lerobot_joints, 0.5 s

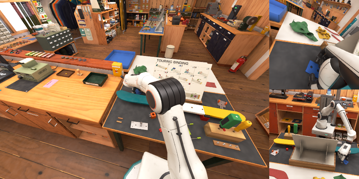R joints -42 39 87 -63 51 93, 655 400 3, 7 12 -99, 89 -45 1, 30, tips 22 32 157, 22 104 161, 9 62 105, -14 57 93, -30 55 85. Torso joints 472. Base. Camera 17 187 699, 66 25 -70, 36 -93 0
{"j1.pos": -42.5, "j2.pos": 39.2, "j3.pos": 87.0, "j4.pos": -63.4, "j5.pos": 51.3, "j6.pos": 92.7, "grip.pos": 22, "thumb_x.pos": 22.5, "thumb_y.pos": 31.7, "thumb_z.pos": 157.0, "index_x.pos": 22.2, "index_y.pos": 103.5, "index_z.pos": 161.3, "middle_x.pos": 8.9, "middle_y.pos": 61.8, "middle_z.pos": 105.3, "ring_x.pos": -14.0, "ring_y.pos": 56.7, "ring_z.pos": 93.3, "little_x.pos": -30.0, "little_y.pos": 55.2, "little_z.pos": 84.6, "t1.pos": 472.0, "forward.pos": 0.0, "left.pos": 0.0, "turn_left.pos": 0.0}

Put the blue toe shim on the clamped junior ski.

{"j1.pos": -42.4, "j2.pos": 39.3, "j3.pos": 87.0, "j4.pos": -62.9, "j5.pos": 51.1, "j6.pos": 92.5, "grip.pos": 10, "thumb_x.pos": 23.4, "thumb_y.pos": 34.6, "thumb_z.pos": 156.8, "index_x.pos": 23.3, "index_y.pos": 99.2, "index_z.pos": 159.1, "middle_x.pos": 8.9, "middle_y.pos": 61.9, "middle_z.pos": 98.6, "ring_x.pos": -13.9, "ring_y.pos": 58.4, "ring_z.pos": 87.6, "little_x.pos": -30.3, "little_y.pos": 56.8, "little_z.pos": 79.0, "t1.pos": 471.9, "forward.pos": 0.0, "left.pos": -0.1, "turn_left.pos": 0.0}
